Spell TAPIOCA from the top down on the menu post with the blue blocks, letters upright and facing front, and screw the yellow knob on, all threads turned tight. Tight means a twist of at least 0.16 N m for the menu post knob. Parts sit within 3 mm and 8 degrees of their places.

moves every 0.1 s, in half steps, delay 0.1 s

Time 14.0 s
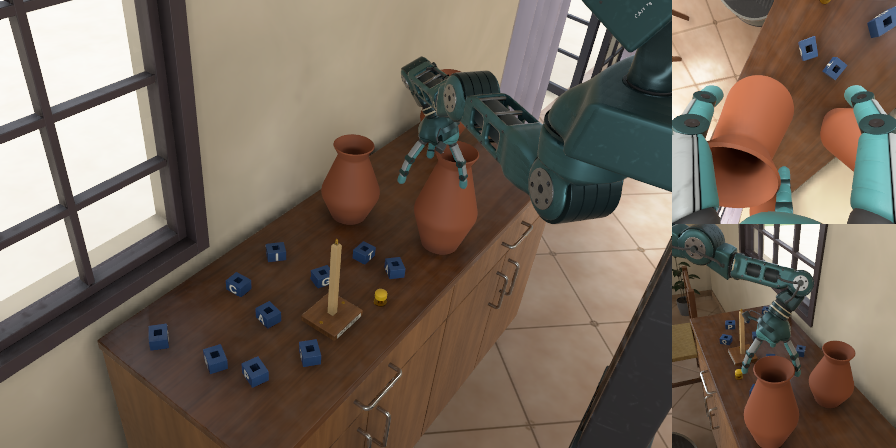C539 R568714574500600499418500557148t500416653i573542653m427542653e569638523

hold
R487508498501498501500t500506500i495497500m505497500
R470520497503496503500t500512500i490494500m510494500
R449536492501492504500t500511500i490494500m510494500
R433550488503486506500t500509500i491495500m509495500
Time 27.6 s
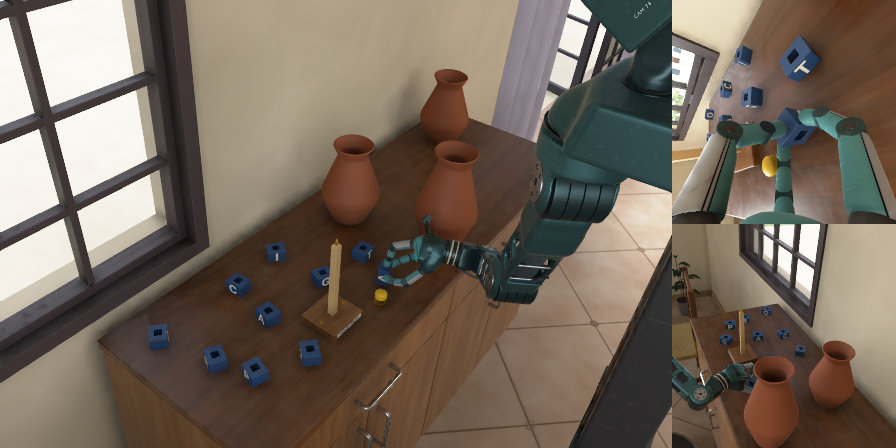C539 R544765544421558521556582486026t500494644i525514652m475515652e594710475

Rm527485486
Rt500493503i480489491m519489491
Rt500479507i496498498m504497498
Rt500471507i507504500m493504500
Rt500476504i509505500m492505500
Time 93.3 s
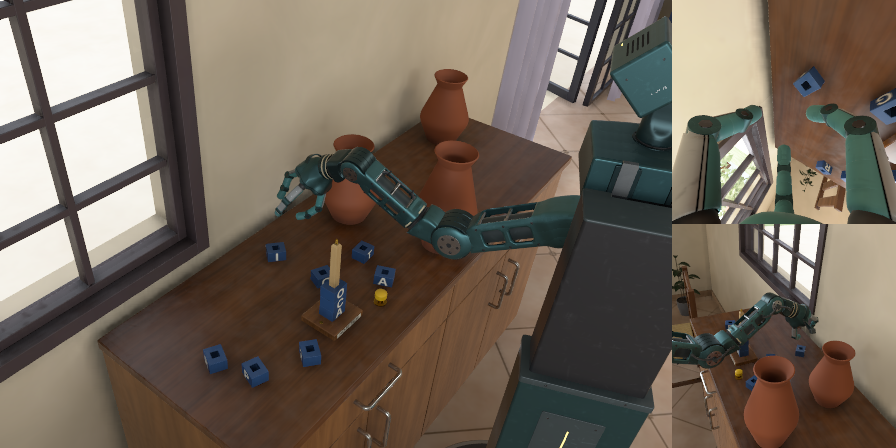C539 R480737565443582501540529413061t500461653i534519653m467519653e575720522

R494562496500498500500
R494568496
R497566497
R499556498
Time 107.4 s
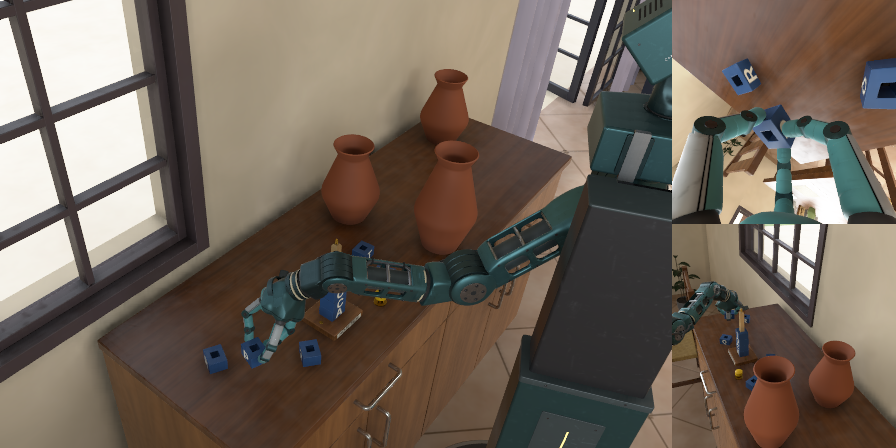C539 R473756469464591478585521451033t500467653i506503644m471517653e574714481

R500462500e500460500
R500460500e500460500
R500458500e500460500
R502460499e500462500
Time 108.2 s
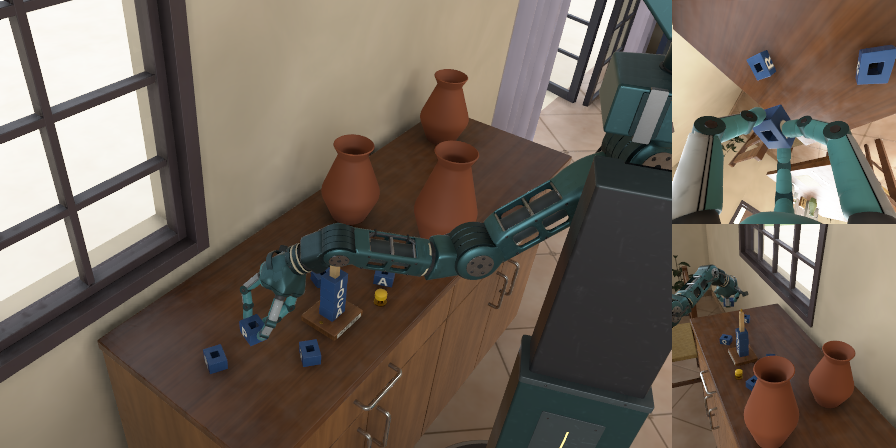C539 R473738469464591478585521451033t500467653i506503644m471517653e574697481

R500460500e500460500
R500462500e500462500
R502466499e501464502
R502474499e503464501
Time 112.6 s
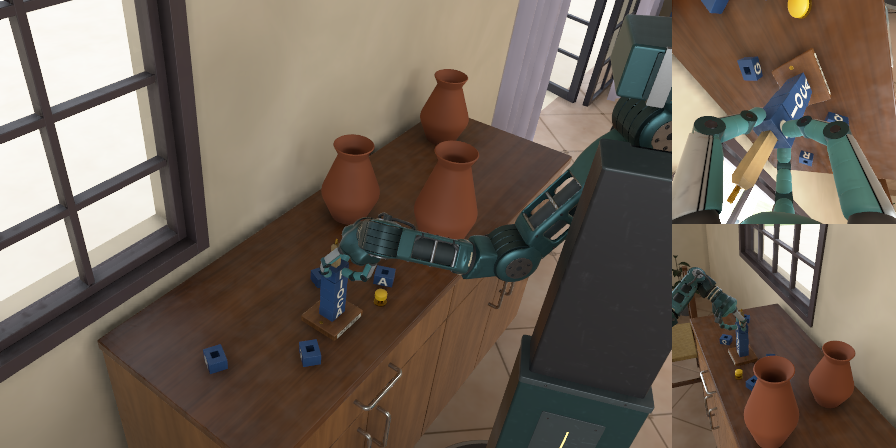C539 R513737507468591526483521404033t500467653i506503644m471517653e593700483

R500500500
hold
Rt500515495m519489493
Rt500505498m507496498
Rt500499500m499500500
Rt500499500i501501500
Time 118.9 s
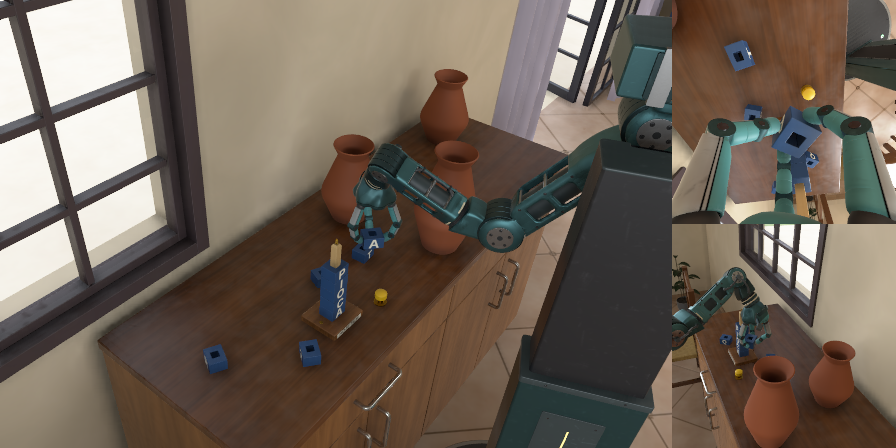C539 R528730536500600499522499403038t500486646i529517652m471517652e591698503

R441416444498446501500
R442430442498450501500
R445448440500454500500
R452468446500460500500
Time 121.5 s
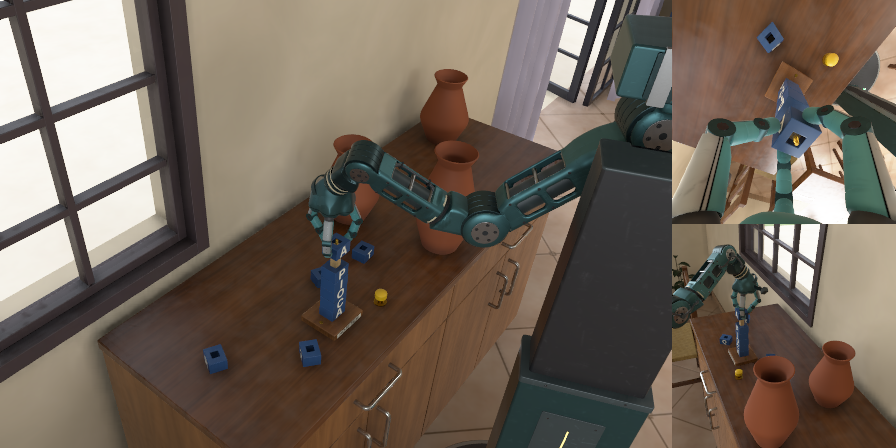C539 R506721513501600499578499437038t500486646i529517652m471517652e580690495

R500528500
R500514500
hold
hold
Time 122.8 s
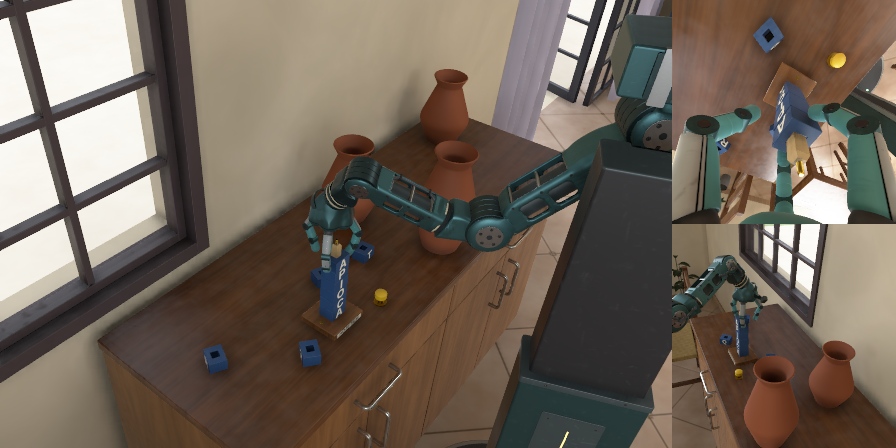C539 R506730513501600499578499437065t500459653i536521652m465520652e582692495

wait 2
R500494500
R500484500
R500466500
R500448500
R500434504t500504500i496498500m504498500
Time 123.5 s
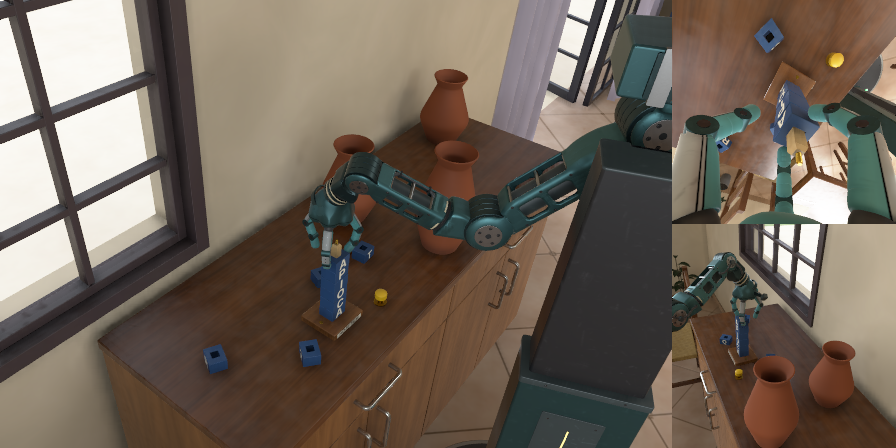C539 R506726513501600499578499437065t500459653i536521652m465520652e581691495

R497424514502502499500t500505499i495497499m505497499
R499444535507506501500t500502500i499500500m501499500
R503496561512512502500t500503500i498499500m503498500
R516542576513516501500t500508498i491495498m510494498
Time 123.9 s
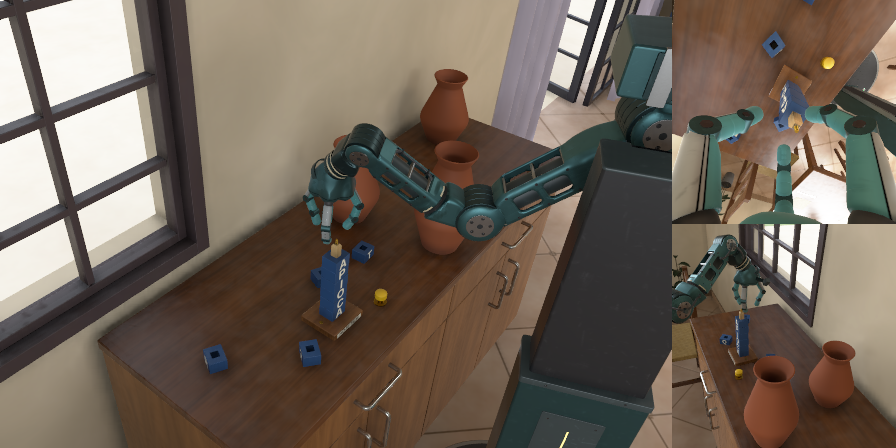C539 R506712517500600502576501435057t500463652i532519652m468518652e577686497

R531560576512516502500t500499500i499500500m500500501
R541562570507514501500t500497501i502501501
R547562567503516503500m495503501
R544564566499518503500t500499500i502501501
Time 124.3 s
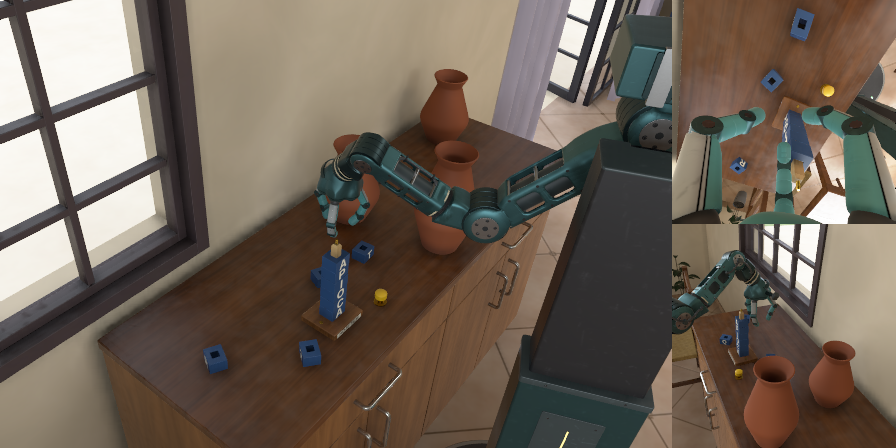C539 R511723533500600509568507427053t500464652i530517652m470517653e583692501

R540566568496518502500
R534568568494518500500
R532570567492518501500
R528570564492518501500
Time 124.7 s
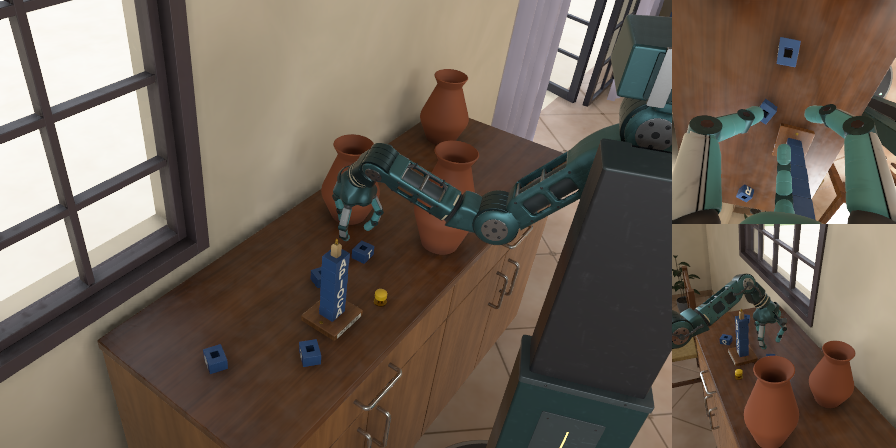C539 R520738548500600507558506419057t500463652i532518653m468518653e591697507

R525568557494518500500
R518562544496514500500
R513556532497510499500
R508546519498506501500
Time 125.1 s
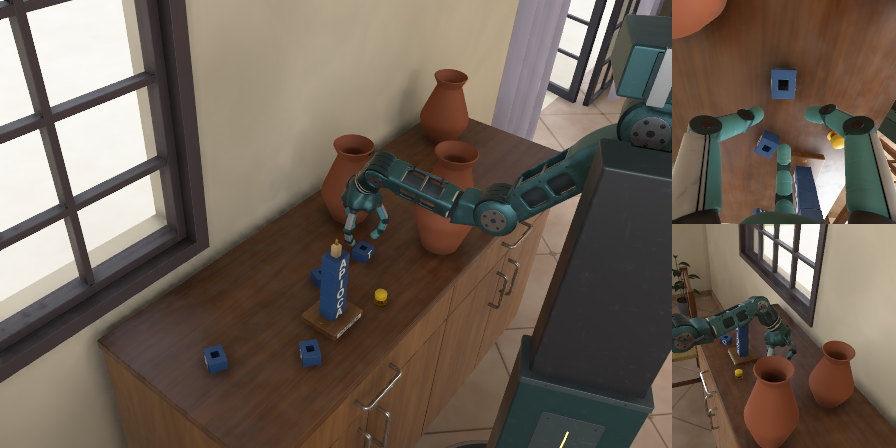C539 R526753560500600501547501412057t500463652i532518653m468518653e592696513

R504534509
R502520504
R500508500
hold
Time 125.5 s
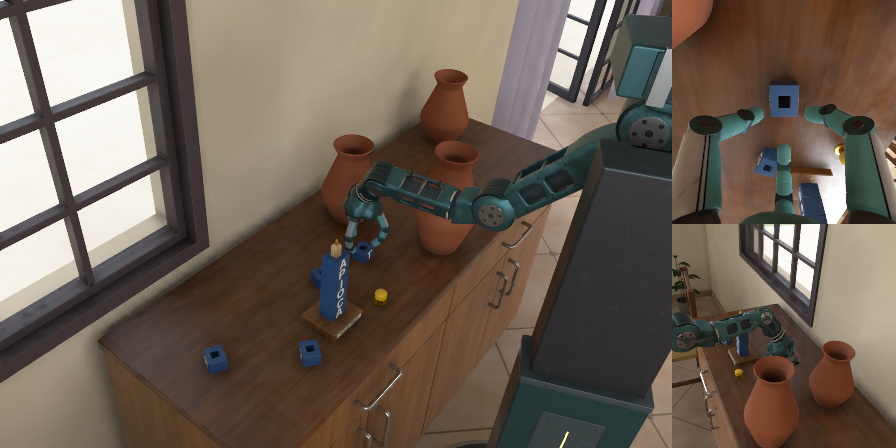C539 R527761563500600500544500410057t500463652i532518653m468518653e592695515

hold
hold
R500518500
R503536501
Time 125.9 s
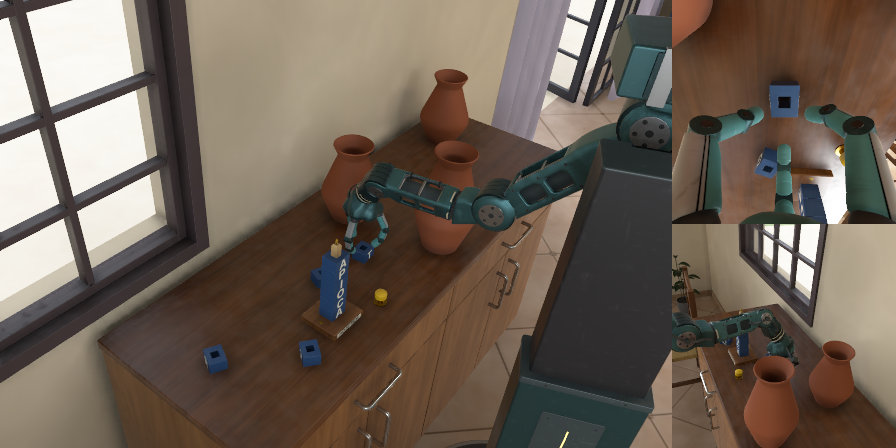C539 R527761563500600500545500410057t500463652i532518653m468518653e592695515

R503542501
R500538500
R500526500
R500516500t500502500i497498500m502499500
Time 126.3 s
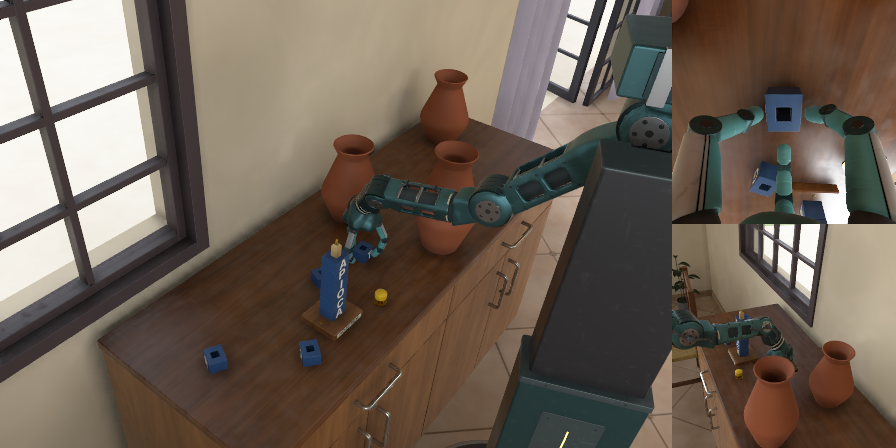C539 R527769563500600500544500410057t500463652i532518653m468518653e590693516

R500510500t500508500i493496500m507496500
R500506500t500512500i489494500m510494500
Rt500512500i489494500m511494500
Rt500499500i500500499m511494500
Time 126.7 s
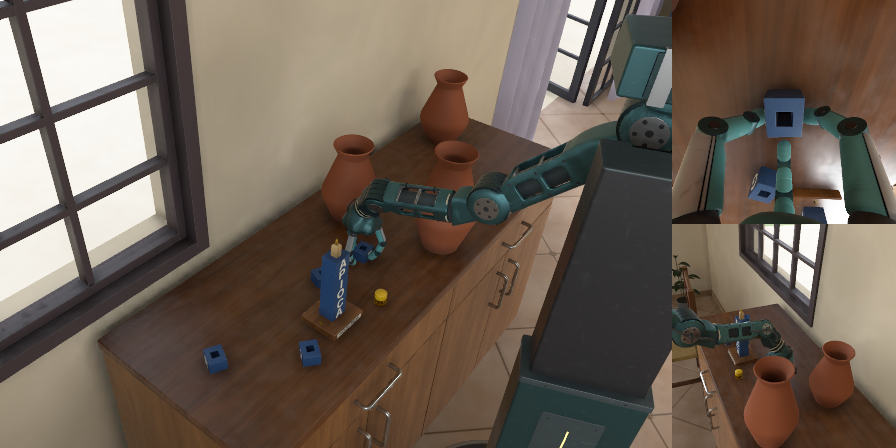C539 R527772563500600500545500410045t500470653i527516653m474515653e589692517

Rt500504498i493496497m503498498
Rt500512495i485491493m508495495
Rt500519493i478487490m514492491
Rt500521492i475486488m515491491
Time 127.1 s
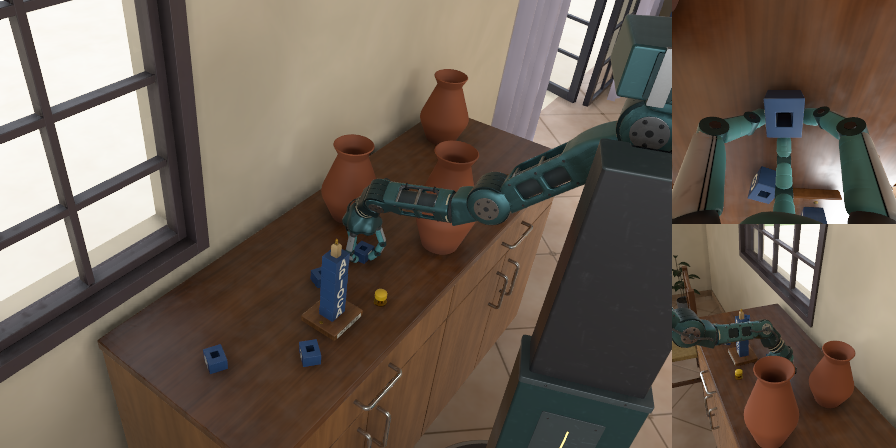C539 R527772563500600500544500410035t500471653i526515653m485509649e589692517

R500496500m510494494
R500478500t500519492m506496496
R498456496m505497497
R497434486t500514495i482489493m499500501
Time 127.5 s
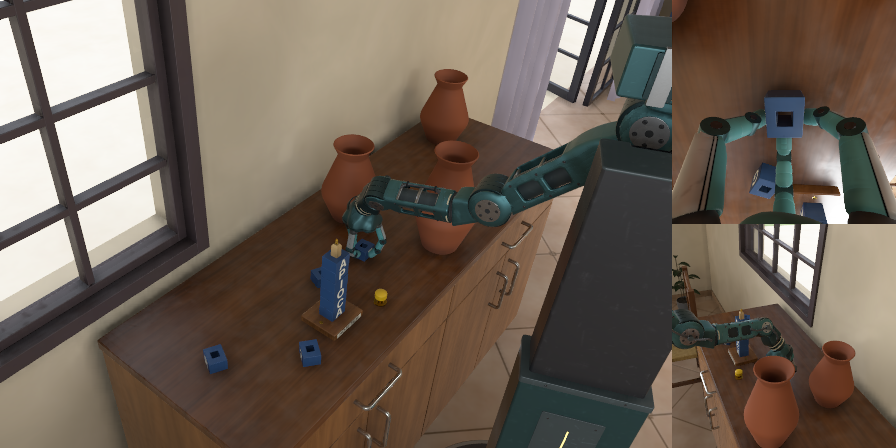C539 R527769563500600500544500410030t500472652i526515653m490506646e590693516

R493418473500502500500
R486414456t500516494i479487491m502499499
R481414443499502498500t500518493i477486489m506497497
R480418435t500519492i475485487m508496495
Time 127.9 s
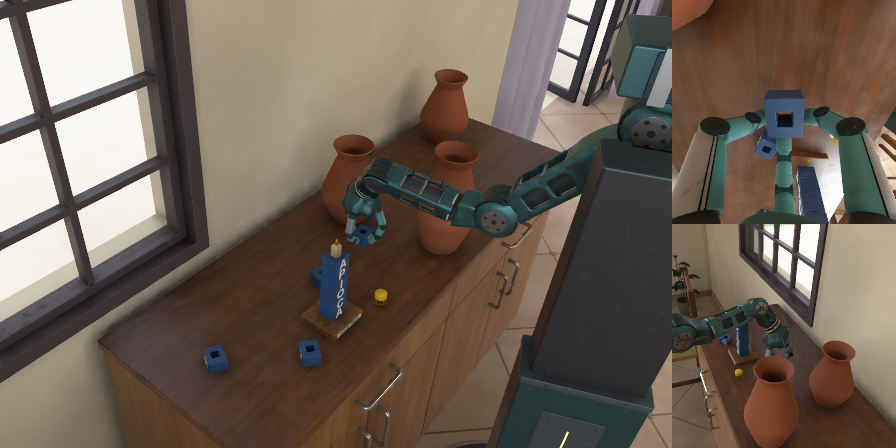C539 R524751555499600500544501410031t500472652i526515653m489506647e592696512

R477420434501502497500i475485488m507496496
R477422432501504497500i476485488
R476424430i476485488m506497497
R476424430499502498500i476485488
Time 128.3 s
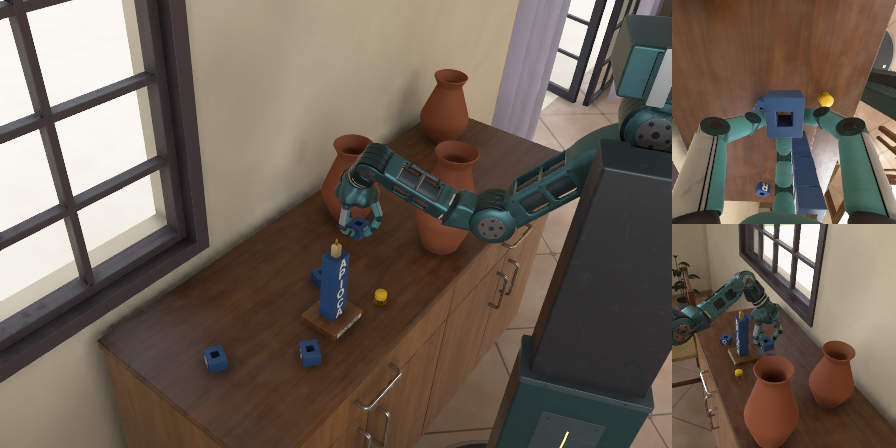C539 R520736542500600501542501409030t500472652i526515653m490506647e588695506

R476426430499502498500i476484488
R473426427500504500500i476484488
R473428427i476484488
R471438428497504499500i476484488
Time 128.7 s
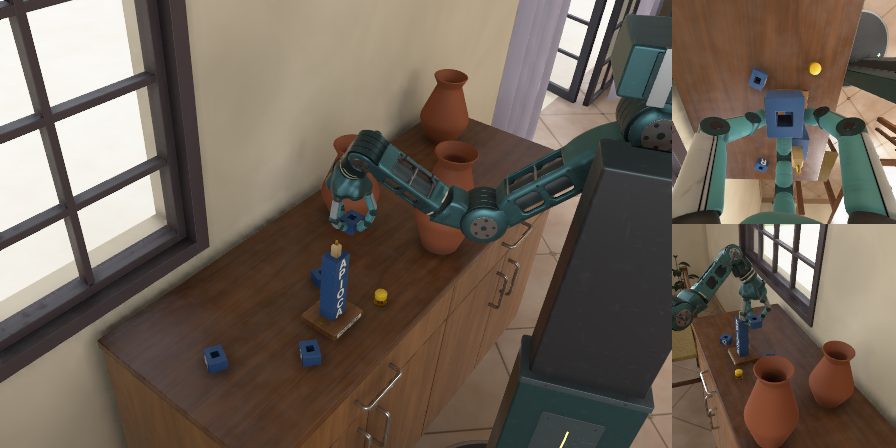C539 R514718525500600502540501408030t500472652i526515653m490506647e581690499

R470450432497504499500i476484488
R473466440i477484488
R476482447498502501500i477484488
R484500466i477484488
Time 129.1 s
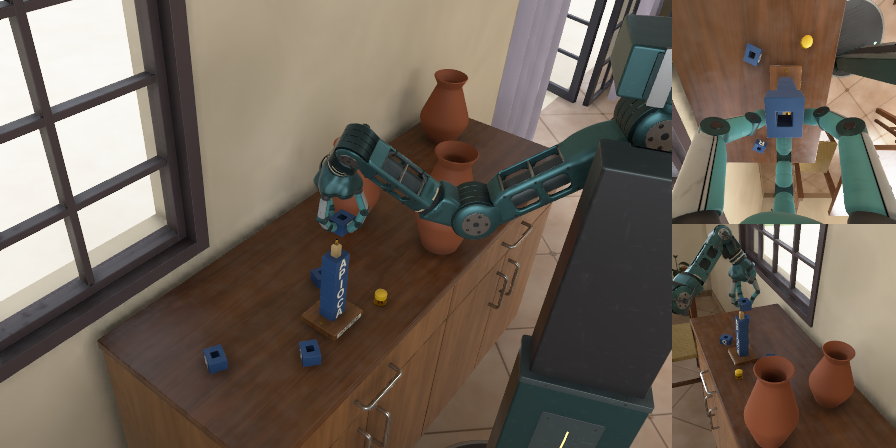C539 R509708512501600501538500407030t500472652i526515653m490506647e573682492

R492512481498502501500i477483488
R497512493t500514495i483487492m500501500
Ri483487492
Ri483486492
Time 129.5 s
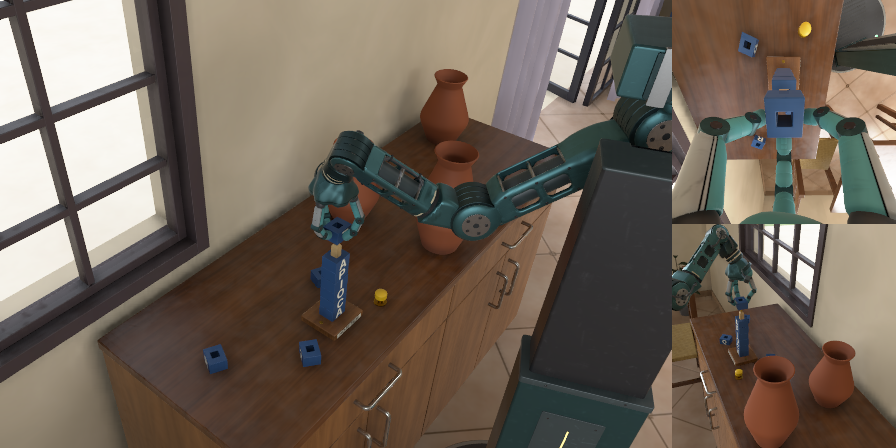C539 R506710506500600500536499407031t500472653i526515653m489506647e572681490

Ri483486492m501500500
Rt500515494i482486491m502499499
R503506501503500497500i482485491m503499499
R503512501505500496500t500516494i481485491
R501518502i481485491m503499499
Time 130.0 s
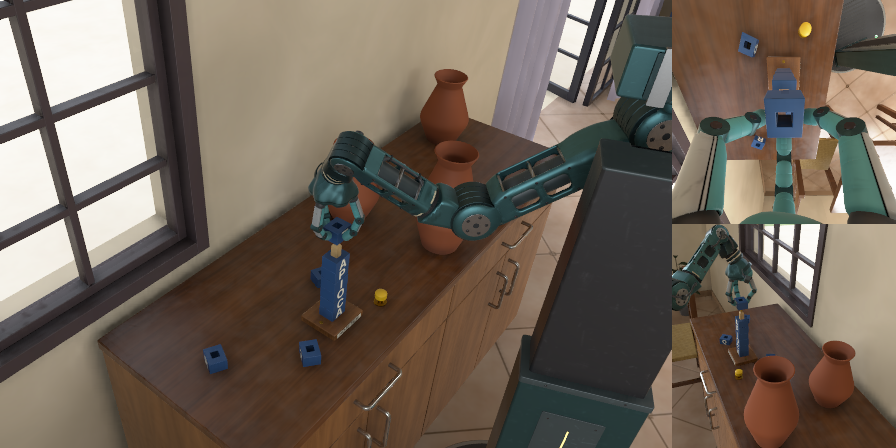C539 R506710507501600500536500407031t500472653i526515653m489506647e572681489

R500522500502500499500i481485490m503499498
R500524500t501517493i480484490m504498498
R500524500i480484490
R500528500i480484489m504498498
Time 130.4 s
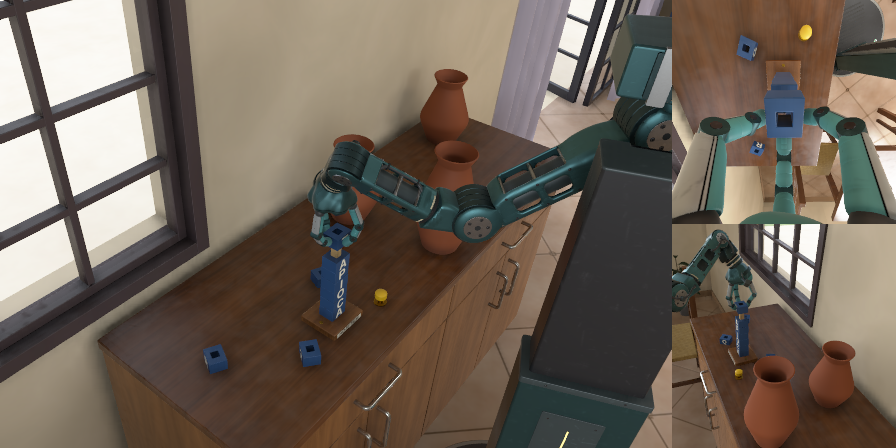C539 R506714507503600502537501407030t500472653i526515653m490506647e573682489

R502532499t501518493i479483489m504498498
R502528499i480483489m504498498
R502520499i480483490m504498498
R500510500i480483490m504498498
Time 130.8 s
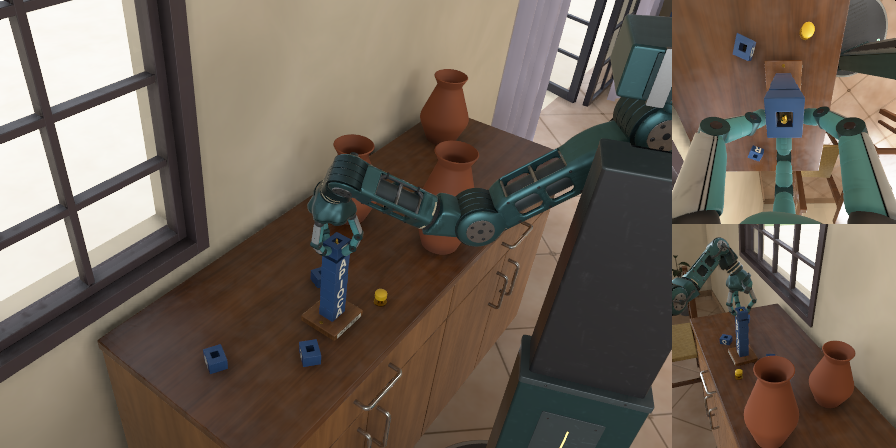C539 R506721507502600502536501407030t500472652i526515653m490506647e574684489

Ri480483489m504498498
Ri480483489m504498498
Ri480483489m504498498
Rt500513495i484487493m503499499
Rt500505498i495495498m501500499
Rt500499500i501500500m499500500
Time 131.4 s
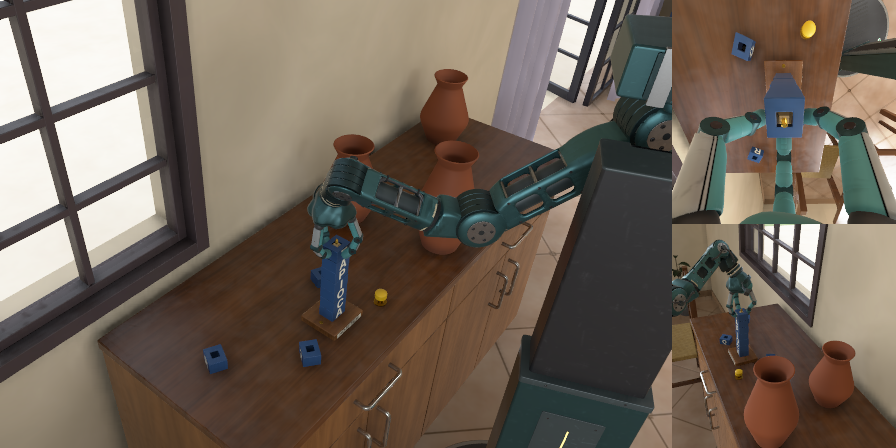C539 R506722507502600502537501407031t500471653i526515653m490506647e575684489

Rt500499500m499501500
Rt500499500i501501500m498501500
Rt500498500i501501500m498501501
Rt500495500i504502500m492504502
Rt500492499i507504499m485509503
Rt500495499i504502499m484509503
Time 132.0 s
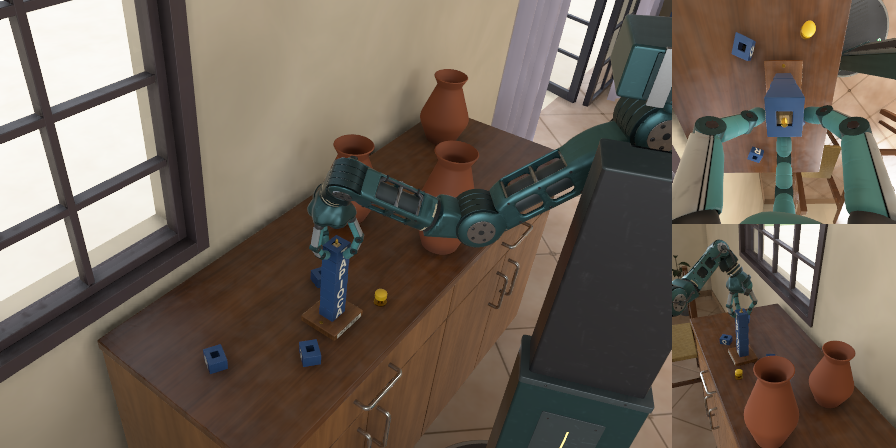C539 R506722507502600502536501407039t500467653i529517653m486508648e574684489

Rt500499500i501500500m488507503
Ri499499500m493504502
hold
R500498500m498501501
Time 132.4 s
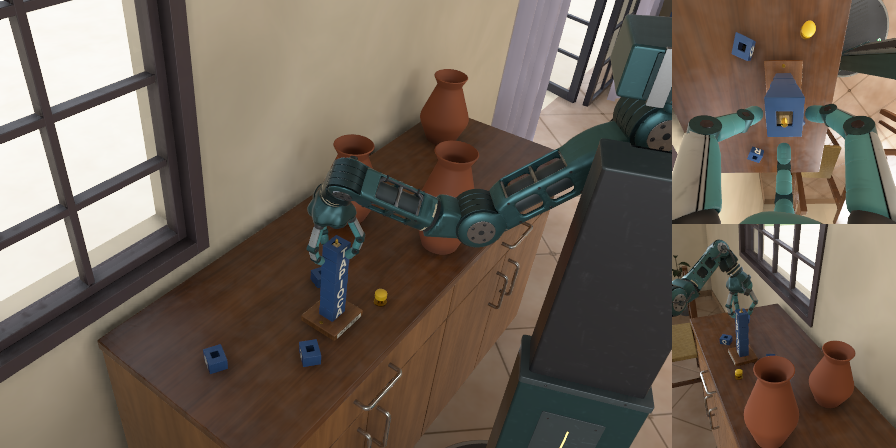C539 R506722507502600502536501407056t500463652i533519653m470517652e574684489

R500488500
R501472502
R503450501
R512438504
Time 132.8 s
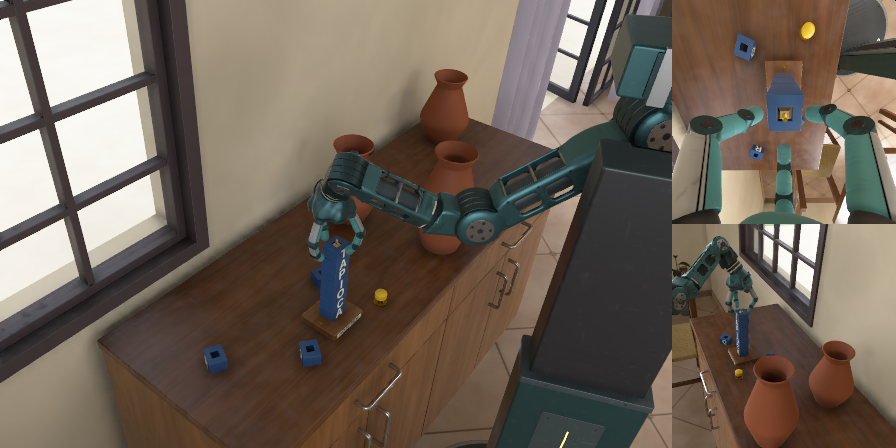C539 R506718507502600502537501407057t500463653i532519653m468518653e574683489

R546464512499496498500
R580502522499492498500t500503500i497498500m503498500
R588538531499490498500t500502499i497498499m503498499
R579558539497488499500t500508498i490494497m510494497
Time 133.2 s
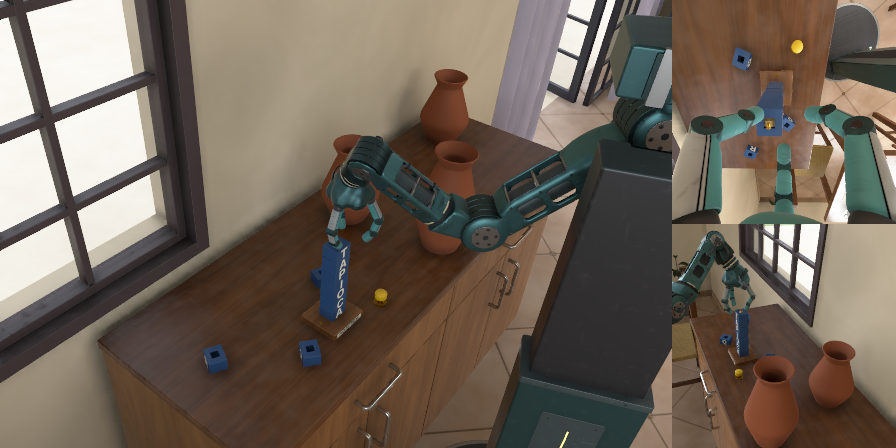C539 R518713510502600502540501408054t500465653i531518653m470517653e578688490

R559576545497486499500t500501500i499500500m501499500
R543586547498484501500t500506499i493496498m507496498
R534594542498480501500t500499501i502501501m497502501
R531598533498478501500i502501501
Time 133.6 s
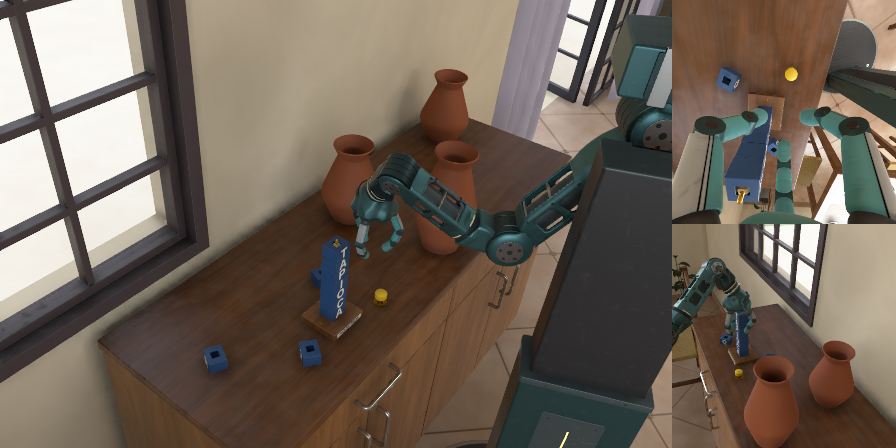C539 R529728519502600501549499413044t500469652i526515651m475515651e594701495

R533594523501480502500
R534586514502484504500
R526574507500488504500
R519562503499492503500
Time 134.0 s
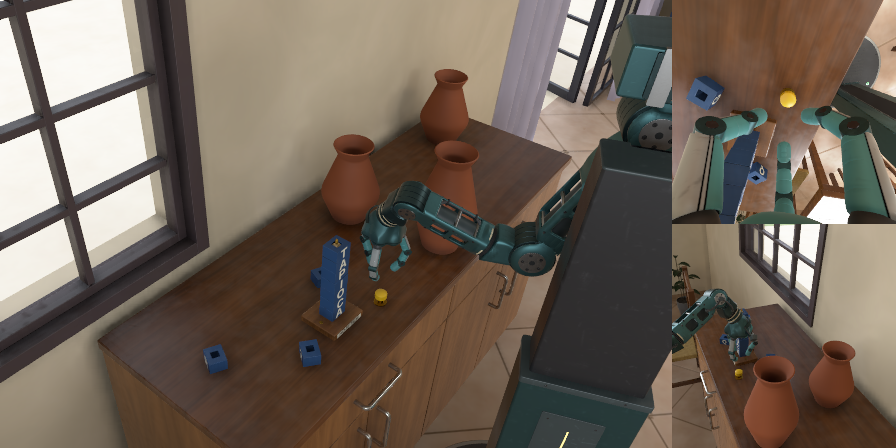C539 R536748524501600500561499421047t500468652i528516652m472516652e608708496

R510546503500496500500
R504532500500498500500
R500516500
hold
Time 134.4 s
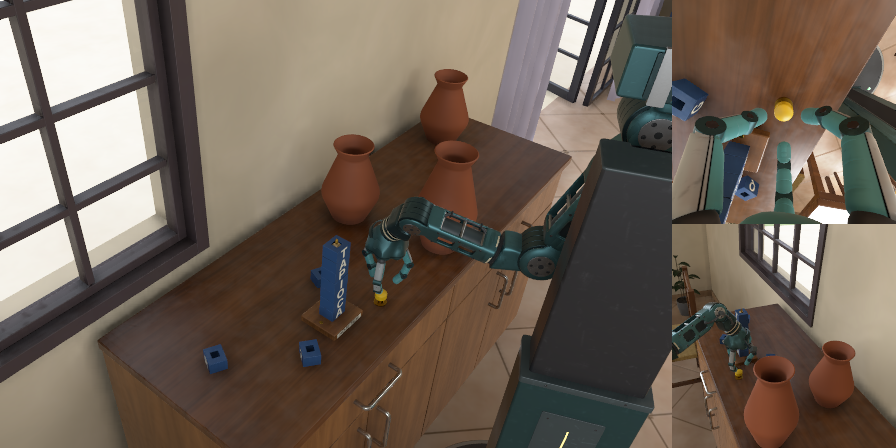C539 R539760525501600500564499424048t500468652i528516652m472516652e613710495

hold
hold
R500520500
R499540498
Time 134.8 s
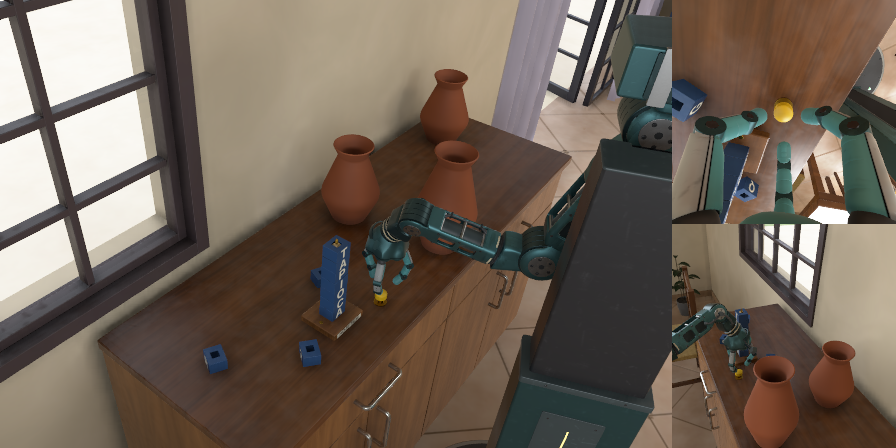C539 R539760525500600500564500424048t500468652i528516652m472516652e613710495

R502544499
R500536500
R500524500501500502500
R500514500
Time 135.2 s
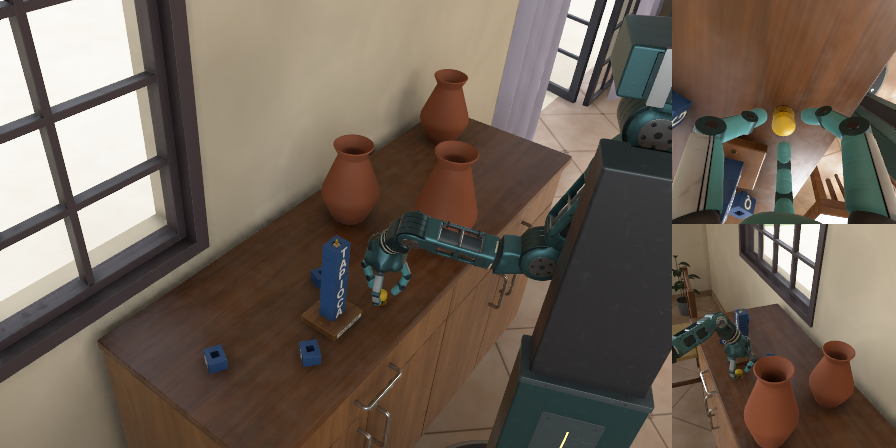C539 R539769525500600500564499424048t500468652i528516652m472516652e614710495

hold
hold
Rt500502500i498499500m502499500
Rt500508500i493496500m506496500
Rt500512500i490494500m510494500
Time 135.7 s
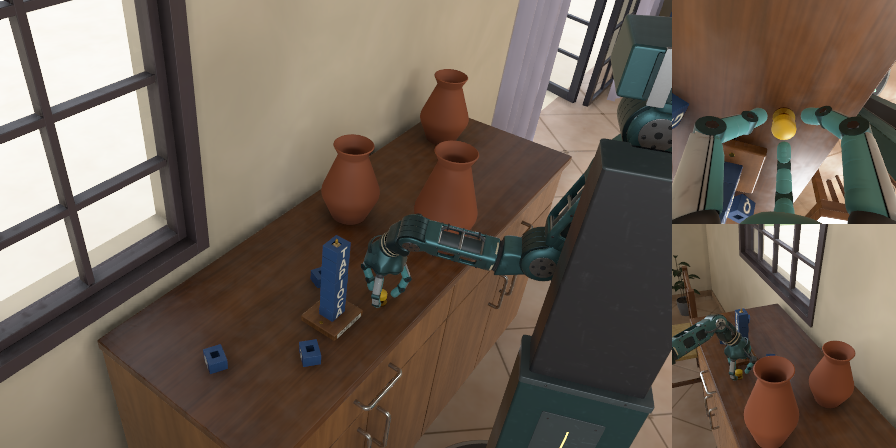C539 R539770525500600500565500424048t500468652i528516652m472516652e614710495

Rt500511500i490494500m510494500
Rt500504498i495497498m505497498
Rt500512494i484491492m515491492
Rt500520489i474485483m525486484
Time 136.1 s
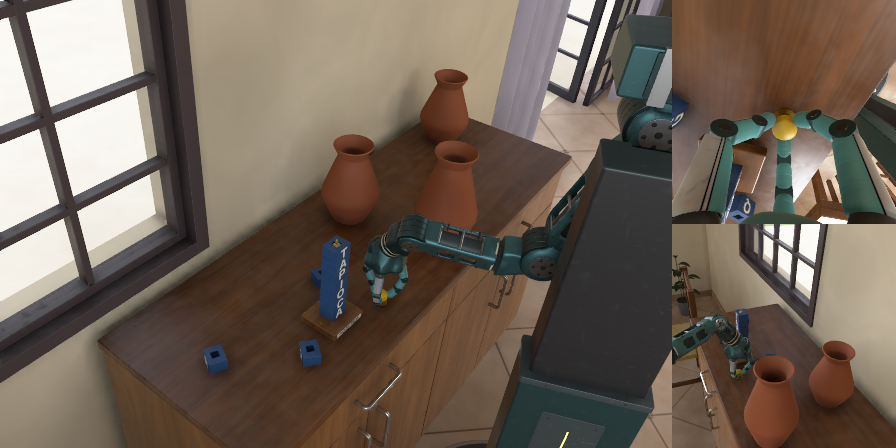C539 R539770525500600500565500424026t500479652i519511653m481511652e614710495

Rt500526486i468482477m531482478
Rm531482478
Rt500525486
R500500500i469482477
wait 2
R500478500
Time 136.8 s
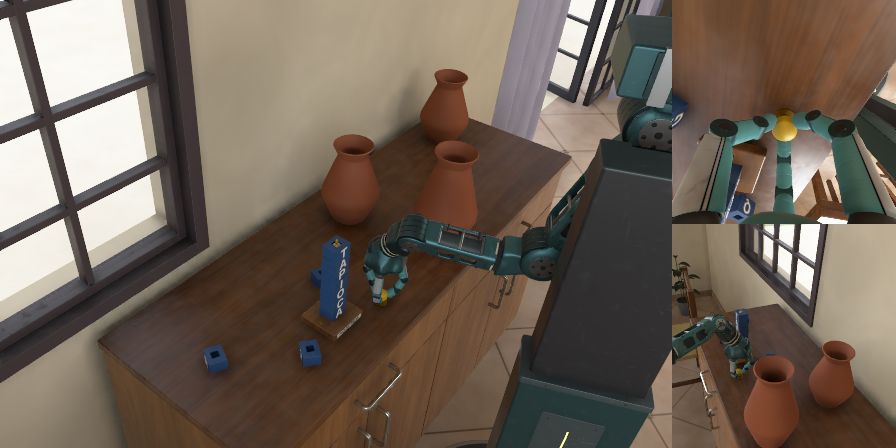C539 R539770525500600500565500424022t500482651i517510651m483510651e614710495

R500452500
R494430500500498500500
R487418499
R474408495499494498500
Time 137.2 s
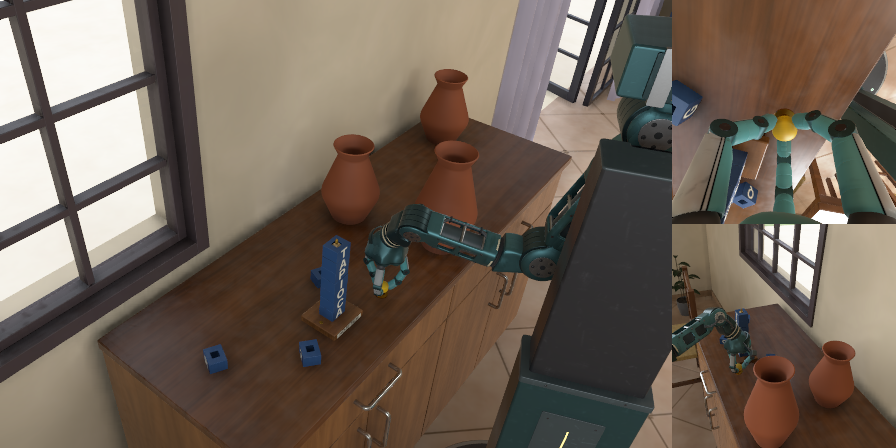C539 R538761525499600500565501424022t500482651i517510651m483510651e614710495

R467404492500492496500
R465402488500490496500
R465402484498490496500
R469402478498488496500
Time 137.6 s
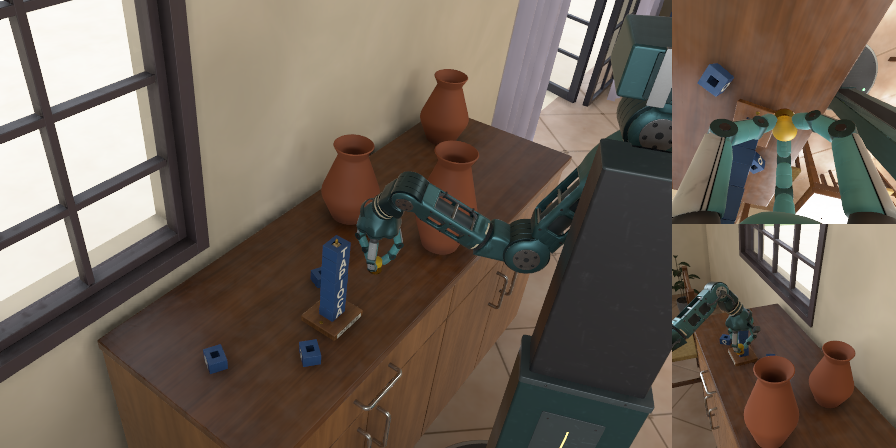C539 R532740523501600500569500428022t500482651i517510651m483510651e604706497

R472404473498486496500
R470406469499484498500
R465410467500482500500
R453426469500478500500
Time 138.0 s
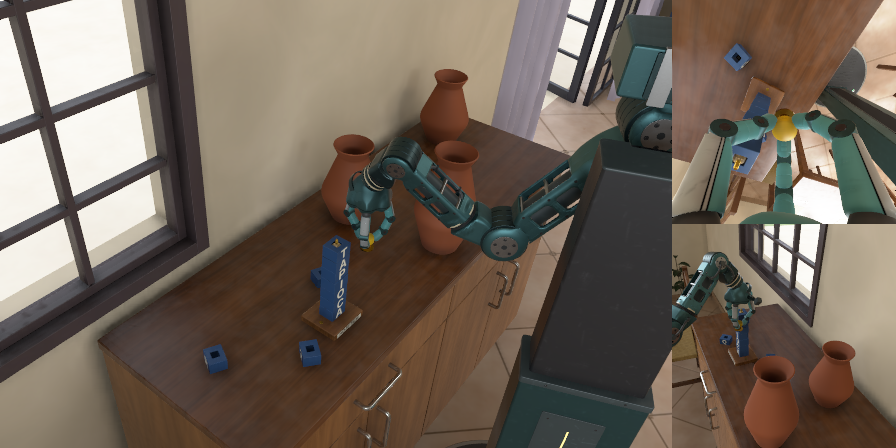C539 R525719517503600500576498435022t500482651i517510651m483510651e590698497

R444442473499478503500
R443468478500480504500
R448492484500484504500
R467510492499490503500
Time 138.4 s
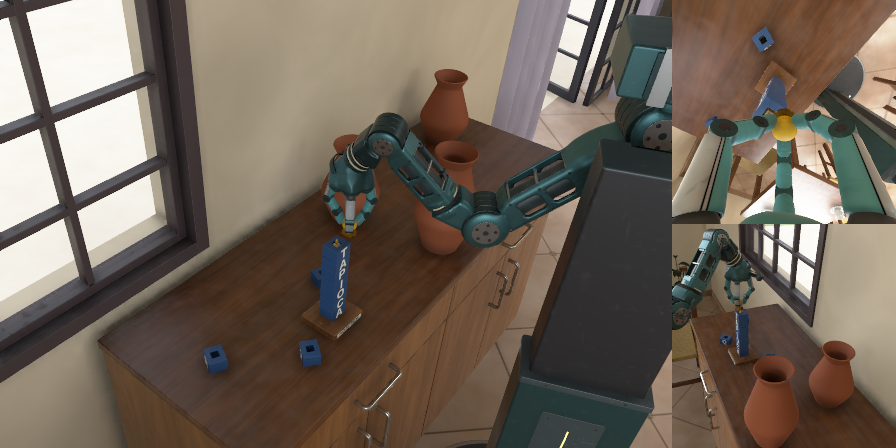C539 R514706511502600501585499448022t500482651i517510651m483510651e580689496

R486518497
R497514499
hold
R503500501501500502500
